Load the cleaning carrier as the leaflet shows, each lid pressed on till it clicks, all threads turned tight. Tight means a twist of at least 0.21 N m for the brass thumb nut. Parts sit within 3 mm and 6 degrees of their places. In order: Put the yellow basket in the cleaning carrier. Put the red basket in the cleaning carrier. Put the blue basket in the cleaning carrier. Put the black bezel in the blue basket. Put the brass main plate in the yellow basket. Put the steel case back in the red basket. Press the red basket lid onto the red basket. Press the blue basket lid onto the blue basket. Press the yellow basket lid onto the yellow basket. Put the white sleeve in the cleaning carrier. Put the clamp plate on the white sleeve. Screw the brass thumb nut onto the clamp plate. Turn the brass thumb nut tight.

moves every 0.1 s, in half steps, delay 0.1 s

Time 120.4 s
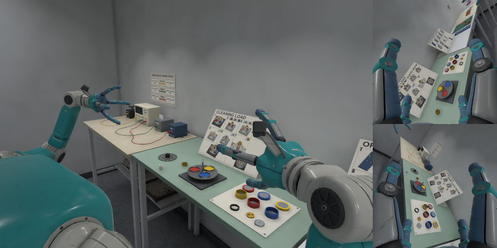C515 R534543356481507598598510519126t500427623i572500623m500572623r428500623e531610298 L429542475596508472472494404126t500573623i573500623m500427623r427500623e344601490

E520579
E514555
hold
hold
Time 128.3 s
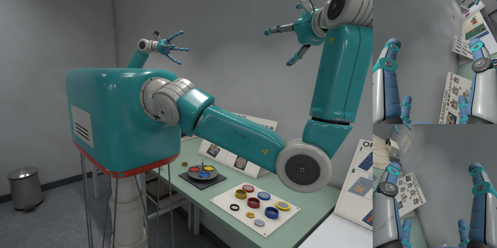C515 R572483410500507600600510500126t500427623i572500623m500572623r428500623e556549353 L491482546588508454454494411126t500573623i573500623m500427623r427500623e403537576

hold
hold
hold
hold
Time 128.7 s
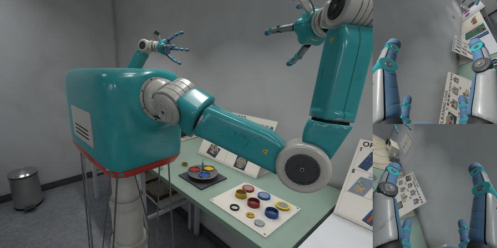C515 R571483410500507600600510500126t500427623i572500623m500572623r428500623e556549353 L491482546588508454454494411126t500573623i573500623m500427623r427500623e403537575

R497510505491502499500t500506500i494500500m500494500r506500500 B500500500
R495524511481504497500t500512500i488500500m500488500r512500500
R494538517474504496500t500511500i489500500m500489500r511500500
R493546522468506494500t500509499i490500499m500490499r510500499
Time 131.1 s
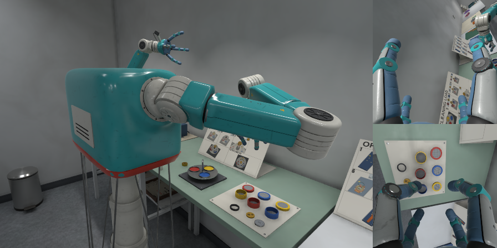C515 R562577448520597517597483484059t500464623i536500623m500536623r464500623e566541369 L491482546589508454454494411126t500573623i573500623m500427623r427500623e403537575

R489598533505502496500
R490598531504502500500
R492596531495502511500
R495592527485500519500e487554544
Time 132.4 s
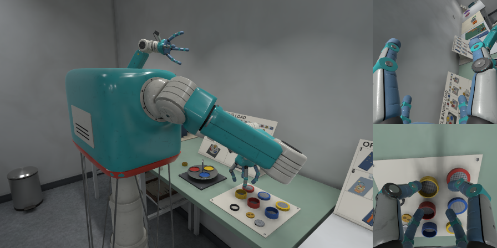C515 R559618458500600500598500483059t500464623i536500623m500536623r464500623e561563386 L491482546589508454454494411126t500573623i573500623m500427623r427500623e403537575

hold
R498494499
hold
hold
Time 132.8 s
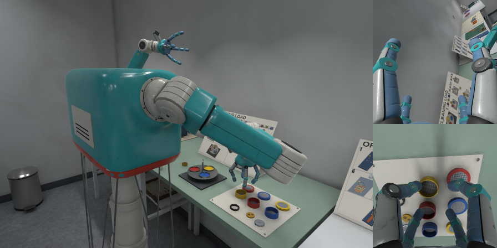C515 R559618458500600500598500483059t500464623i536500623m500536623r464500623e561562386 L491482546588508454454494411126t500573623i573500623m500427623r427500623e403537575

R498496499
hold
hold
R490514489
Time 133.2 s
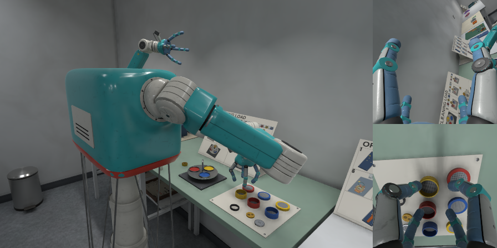C515 R559618458500600500598500483059t500464623i536500623m500536623r464500623e561562386 L491482546588508454454494411126t500573623i573500623m500427623r427500623e403537575

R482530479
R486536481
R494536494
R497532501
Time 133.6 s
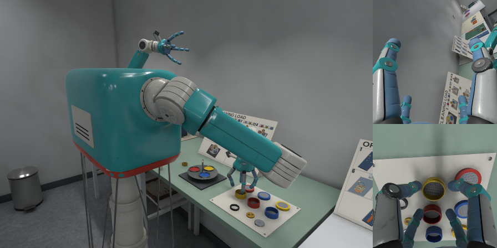C515 R556625455500600500599500483059t500464623i536500623m500536623r464500623e559565383 L491482546588508454454494411126t500573623i573500623m500427623r427500623e403537575

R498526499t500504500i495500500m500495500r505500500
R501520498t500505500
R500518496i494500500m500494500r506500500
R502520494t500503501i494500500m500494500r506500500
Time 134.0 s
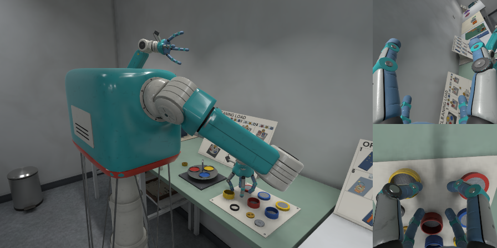C515 R556628456499600501599501483051t500468622i533500623m500532623r468500623e558567384 L491482546589508454454495411126t500573623i573500623m500427623r427500623e403537575

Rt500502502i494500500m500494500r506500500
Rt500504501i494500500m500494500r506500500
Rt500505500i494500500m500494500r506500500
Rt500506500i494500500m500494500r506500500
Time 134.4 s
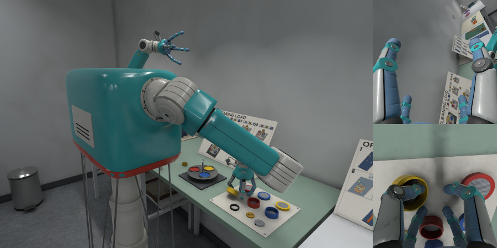C515 R556631455499600500599501483041t500471624i526500623m500526623r474500623e557567384 L491482546588508454454494411126t500573623i573500623m500427623r427500623e403537575

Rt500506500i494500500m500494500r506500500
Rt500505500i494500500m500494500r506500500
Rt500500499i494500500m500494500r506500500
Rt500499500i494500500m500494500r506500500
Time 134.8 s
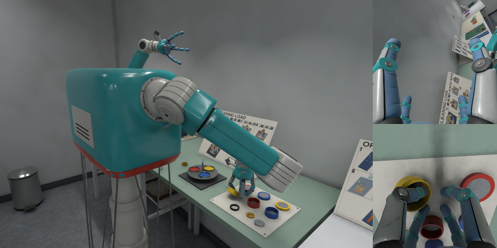C515 R557631455500600500599500483030t500477624i520500624m500520624r480500624e557567384 L491482546588508454454494411126t500573623i573500623m500427623r427500623e403537575

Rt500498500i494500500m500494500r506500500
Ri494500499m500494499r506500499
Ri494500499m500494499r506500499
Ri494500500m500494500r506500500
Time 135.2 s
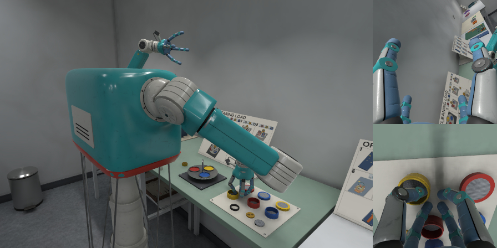C515 R557631455500600500599500483024t500476623i514500624m500514624r486500624e557567384 L491482546588508454454494411126t500573623i573500623m500427623r427500623e403537575

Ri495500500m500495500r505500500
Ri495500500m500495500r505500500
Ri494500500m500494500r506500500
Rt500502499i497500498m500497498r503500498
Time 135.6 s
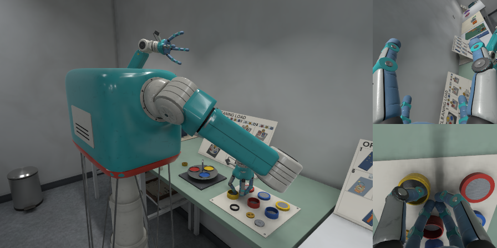C515 R557631455500600500599500483019t500476623i508500624m500508624r492500624e557567384 L491482546588508454454494411126t500573623i573500623m500427623r427500623e403537575

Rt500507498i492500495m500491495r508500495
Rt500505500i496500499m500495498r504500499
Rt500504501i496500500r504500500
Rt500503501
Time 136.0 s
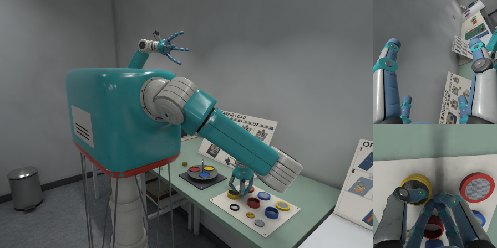C515 R557631455500600500599500483014t500481622i506500623m500508624r494500623e557567384 L491482546588508454454494411126t500573623i573500623m500427623r427500623e403537575

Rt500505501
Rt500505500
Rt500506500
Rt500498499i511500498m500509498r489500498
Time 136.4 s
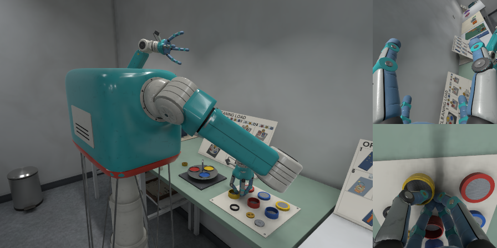C515 R557631455500600500599500483010t500485624i506500625m500508625r494500625e557567384 L491482546588508454454494411126t500573623i573500623m500427623r427500623e403537575

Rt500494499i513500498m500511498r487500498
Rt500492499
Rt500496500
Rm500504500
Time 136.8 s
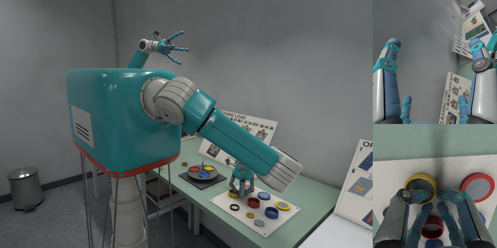C515 R557631455500600500599500483021t500481623i516500623m500516623r484500623e557567384 L491482546588508454454494411126t500573623i573500623m500427623r427500623e403537575

hold
R498494499t500493500i509500500m500509500r491500500
R498486499t500485500i517500500m500516500r483500500
R498478499t500485500m500516500
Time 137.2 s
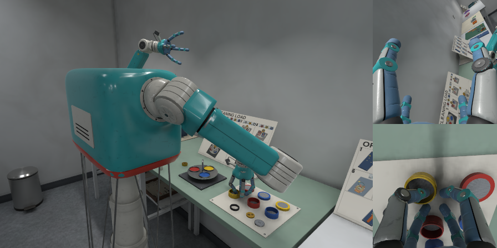C515 R556631455500600500599500483033t500476623i522500623m500523623r478500623e558567384 L491482546588508454454494411126t500573623i573500623m500427623r427500623e403537575

R497474498m500511500
R494474498
R487478499
R478482498e496506500
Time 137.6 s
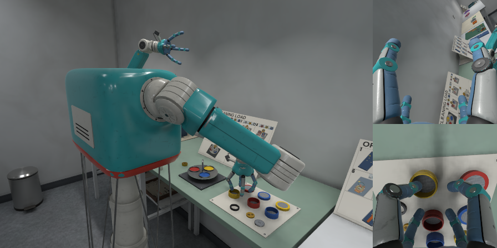C515 R556626455500600500599500483058t500464623i535500623m500535623r465500623e559566383 L491482546588508454454494411126t500573623i573500623m500427623r427500623e403537575

R473488497
R473494497
R478498498
R485500498
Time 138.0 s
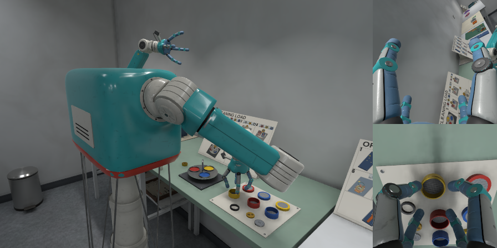C515 R551624455500600500599500483059t500464623i536500623m500536623r464500623e558567383 L491482546588508454454494411126t500573623i573500623m500427623r427500623e403537575

R492500497
hold
hold
R500502507
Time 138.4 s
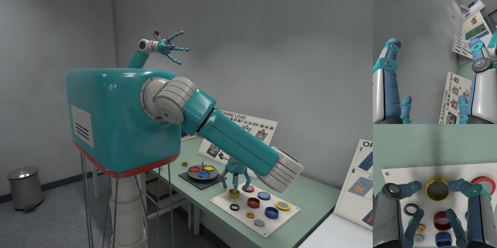C515 R549624455500600500598500483059t500464623i536500623m500536623r464500623e557567383 L491482546588508454454494411126t500573623i573500623m500427623r427500623e403537575

R501506513
R501508510
R501510503
R499514497
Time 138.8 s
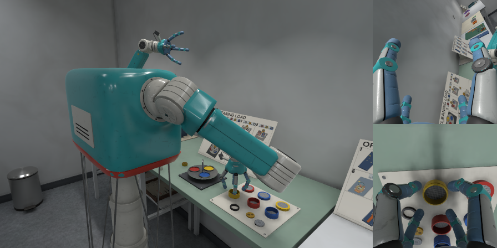C515 R549626457500600500599500483059t500464623i536500623m500536623r464500623e557568385 L491482546588508454454494411126t500573623i573500623m500427623r427500623e403537575

R499520497t500504500i496500500m500496500r504500500
R498520499t500505500i495500500m500495500r505500500
R497514501t500505500
R500506500t500505500i495500500m500495500r505500500
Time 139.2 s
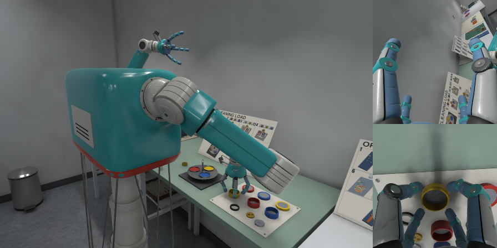C515 R549630457500600500599500483054t500466623i534500623m500534623r466500623e556569385 L491482546588508454454494411126t500573623i573500623m500427623r427500623e403537575

Rt500505500i496500500m500495500r505500500
Rt500505500i496500500m500495500
R498498499t500502500i495500500m500498500r505500500
Rt500503499i496500499m500496499r504500499
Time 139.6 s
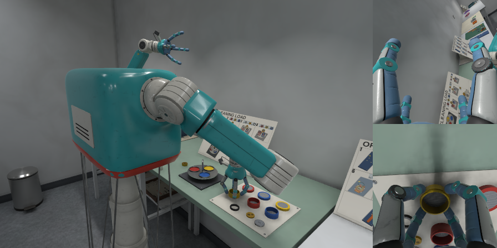C515 R549631457500600500599500483044t500472623i529500623m500530623r471500623e556570385 L491482546588508454454494411126t500573623i573500623m500427623r427500623e403537575

Rt500507498i491500497m500490497r510500497
Rt500511496i486500494m500484494r515500494
Ri485500494m500484494r515500494
R498490506i486500495
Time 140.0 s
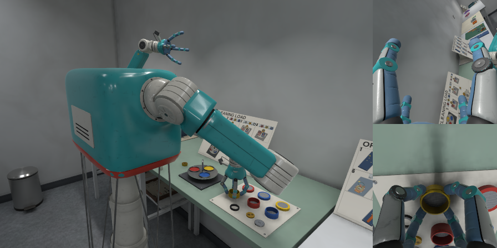C515 R549631457500600500599500483043t500472623i528500623m500529623r472500623e556570385 L491482546588508454454494411126t500573623i573500623m500427623r427500623e403537575

R497476517501500498500
R495468530507500493500
R493468541517500487500
R490470550525500483500
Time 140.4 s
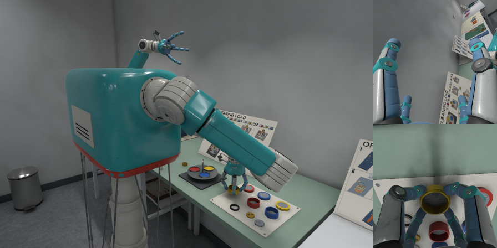C515 R549628461502600502598498483042t500473623i528500623m500528623r472500623e557569388 L491482546588508454454494411126t500573623i573500623m500427623r427500623e403537575

R487470558529498480500
R483468572530498483500e488516530
R481466585525498490500e488516549
R476466594514498497500e489506574
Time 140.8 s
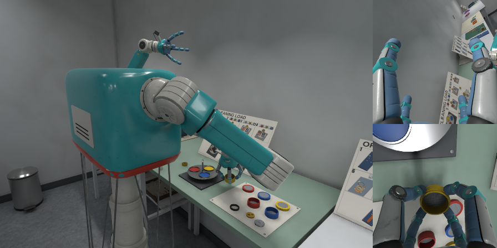C515 R546621475515596523598489483042t500473623i528500623m500528623r472500623e555571392 L491482546588508454454494411126t500573623i573500623m500427623r427500623e403537575

R472466596500496504500e489494600
R467470590485496512500
R461476580475498517500
R455482559470498517500
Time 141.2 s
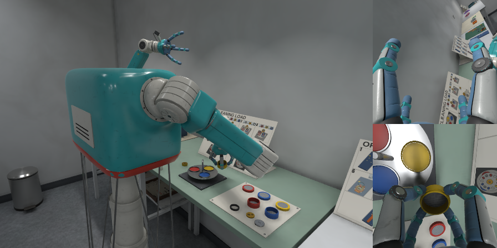C515 R540614498510597521599493485042t500473623i528500623m500528623r472500623e551568420 L491482546589508454454494411126t500573623i573500623m500427623r427500623e403537575

R449490536470498514500
R452498512477498509500
R461502494487498506500
R474502488493498503500
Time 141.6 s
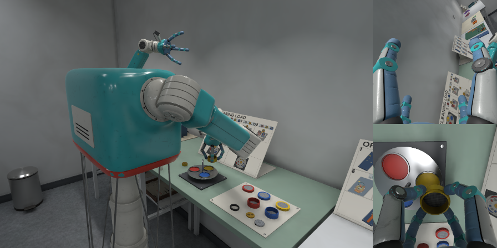C515 R530613504501600503599499487042t500473623i528500623m500528623r472500623e546565432 L491482547589508454454494411126t500573623i573500623m500427623r427500623e403537575

R488500493497500501500
hold
hold
hold
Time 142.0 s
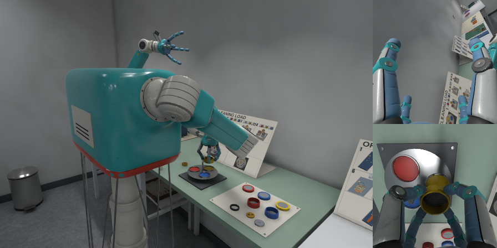C515 R527614503500600500599500487042t500473623i528500623m500528623r472500623e545566433 L491482546588508454454494411126t500573623i573500623m500427623r427500623e403537575

R502508504
R504522509e488510504
R501526506
R499526502
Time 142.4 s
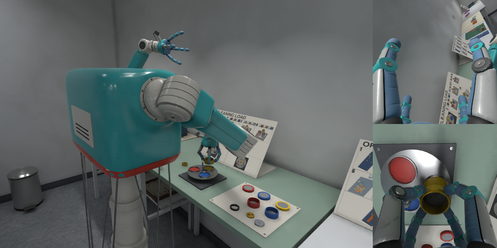C515 R528617504500600500599500487042t500473623i528500623m500528623r472500623e543567433 L491482546588508454454494411126t500573623i573500623m500427623r427500623e403537575

R498522499
R499518497
R498514499
R498510499t500508497i490500496m500489496r511500496
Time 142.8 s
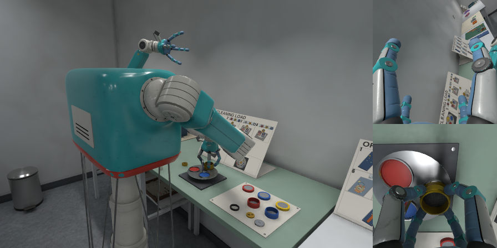C515 R528622504500600500599500487042t500473623i528500623m500528623r472500623e542569433 L491482546588508454454494411126t500573623i573500623m500427623r427500623e403537575

R498506499t500503499i496500499m500496499r504500499
Rt500499500i501500500m500501500r499500500
R498500499t500498500i502500500m500502500r498500500
Rt500497500i503500500m500503500r497500500
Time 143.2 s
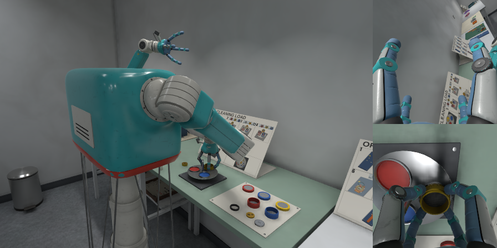C515 R528624504500600500599500487044t500472623i529500623m500529623r471500623e542569433 L491482546588508454454494411126t500573623i573500623m500427623r427500623e403537575

Rt500496500i504500500m500504500r496500500
Rt500494500i506500500m500506500r494500500
Ri504500500m500504500r496500500
hold
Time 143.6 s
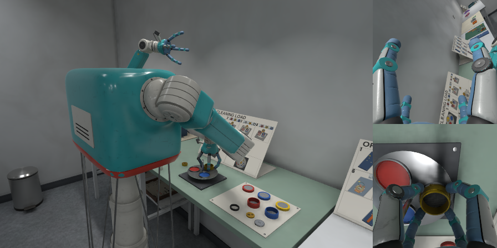C515 R528624504500600500599500487052t500467623i533500623m500533623r467500623e542569433 L491482546588508454454494411126t500573623i573500623m500427623r427500623e403537575

R500494500r499500500
R501476498503500499500
R500456496506502499500i501500500m500501500r499500500
R502446489515506495500
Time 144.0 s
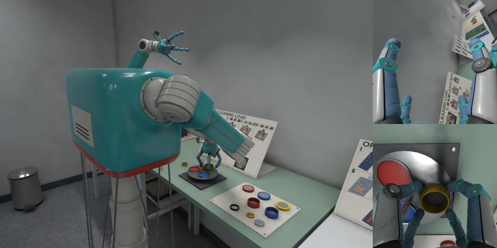C515 R528622504500600501599500487058t500464623i535500623m500536623r465500623e543568433 L491482546588508454454494411126t500573623i573500623m500427623r427500623e403537575

R505442484527508491500e523508456
R511440476532510490500
R516438467532510490500
R527442451531512489500
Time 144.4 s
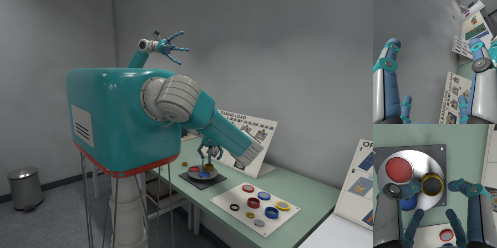C515 R530608501507597521598497480058t500464623i536500623m500536623r464500623e550569420 L491482546588508454454494411126t500573623i573500623m500427623r427500623e403537575

R536452433526516488500
R544470419518516490500e522508402
R549490411509516494500
R549508411500516496500
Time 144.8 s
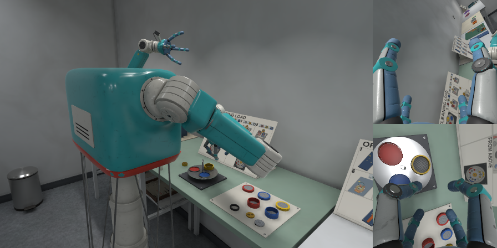C515 R539600486518591537595494469058t500464623i536500623m500536623r464500623e556570398 L491482546588508454454494411126t500573623i573500623m500427623r427500623e403537575

R550518413495516497500
R549528415494518498500
R549536415493518500500
R547540418484516506500
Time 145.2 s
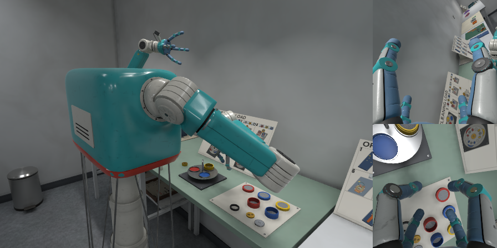C515 R549604469523592532591492458058t500464623i536500623m500536623r464500623e557568383 L491482546588508454454494411126t500573623i573500623m500427623r427500623e403537575

R545542425477516514500e496488450
R541542436477514518500
R536538443476512523500
R531536451478512524500
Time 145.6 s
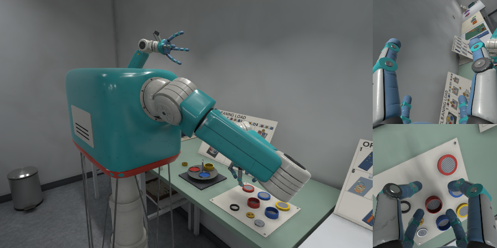C515 R559614452518597516586493449058t500464623i536500623m500536623r464500623e556565371 L491482546588508454454494411126t500573623i573500623m500427623r427500623e403537575

R526534459481510523500
R520530468487506518500
R514524478494504510500
R506514487
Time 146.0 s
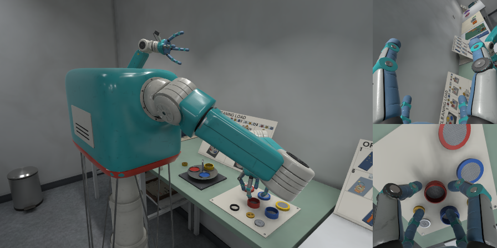C515 R565623441501600501582500443058t500464623i536500623m500536623r464500623e556564369 L491482546588508454454494411126t500573623i573500623m500427623r427500623e403537575

hold
R499498497
R498498499
hold
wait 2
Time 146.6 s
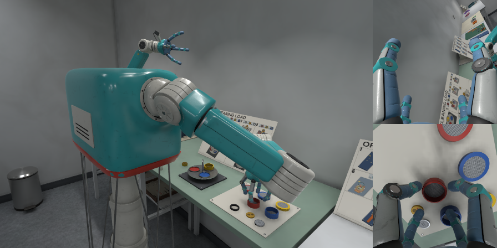C515 R565624440500600500582500442058t500464623i536500623m500536623r464500623e556564368 L491482546588508454454494411126t500573623i573500623m500427623r427500623e403537575

R497498501
hold
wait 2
R500506500
R500514500
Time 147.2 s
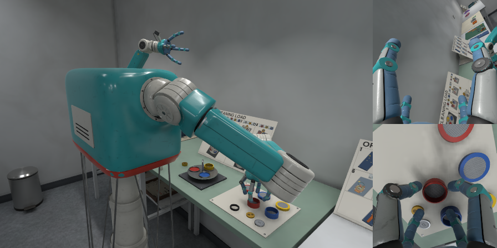C515 R565625440500600500582500443058t500464623i536500623m500536623r464500623e556564369 L491482546588508454454494411126t500573623i573500623m500427623r427500623e403537575

R498520499
R498522499t500504500i496500500m500496500r504500500
R498520499t500505500m500495500r505500500
R498516499t500505500i496500500
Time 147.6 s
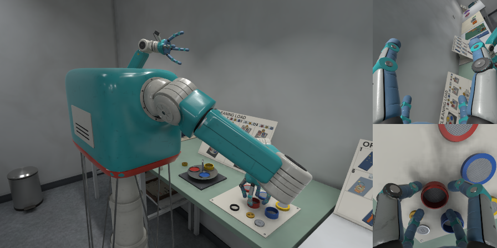C515 R565630440500600500582500443055t500466623i534500623m500535623r466500623e555566369 L491482546588508454454494411126t500573623i573500623m500427623r427500623e403537575

Rt500505500i496500500m500495500r505500500
R500500500t500505500i496500500m500495500r504500500
Rt500505500i496500500m500495500r504500500
Rt500500499i496500500m500500501r504500500
